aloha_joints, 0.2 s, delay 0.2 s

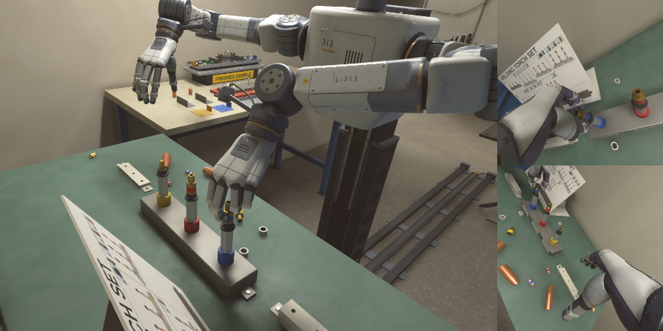R joints 70 82 -58 124 87 -65 12, 465 -301 231, 0 0 -100, 86 50 0, 96, tips 15 -12 123, 21 106 124, 4 106 125, -13 107 122, -28 104 102. L joints 101 35 -108 110 57 -76 96, 573 125 153, 0 -1 -100, -97 -24 0, 20, tips 15 -29 124, 24 -65 125, 6 -64 125, -10 -41 66, -22 -39 59. Torso joints 692. Base. Camera 879 489 502, -60 -64 -48, -75 66 7
[1.767, 0.617, -1.886, 1.913, 0.994, -1.328, 1.669, 0.21, 0.015, -0.029, 0.124, 0.024, -0.065, 0.125, 0.006, -0.064, 0.125, -0.010, -0.041, 0.066, -0.022, -0.039, 0.059, 1.223, 1.430, -1.016, 2.156, 1.522, -1.140, 0.208, 1.00, 0.015, -0.012, 0.123, 0.021, 0.106, 0.124, 0.004, 0.106, 0.125, -0.013, 0.107, 0.122, -0.028, 0.104, 0.102, 0.692, 0.000, 0.000, 0.000]

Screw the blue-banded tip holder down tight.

[1.736, 0.339, -1.866, 1.599, 1.285, -1.805, 2.373, 0.21, 0.015, -0.029, 0.124, 0.024, -0.065, 0.125, 0.006, -0.064, 0.125, -0.010, -0.041, 0.065, -0.021, -0.040, 0.059, 1.224, 1.431, -1.016, 2.156, 1.524, -1.139, 0.207, 1.00, 0.015, -0.012, 0.123, 0.021, 0.106, 0.124, 0.004, 0.106, 0.125, -0.013, 0.107, 0.122, -0.028, 0.104, 0.102, 0.692, 0.000, 0.000, 0.000]
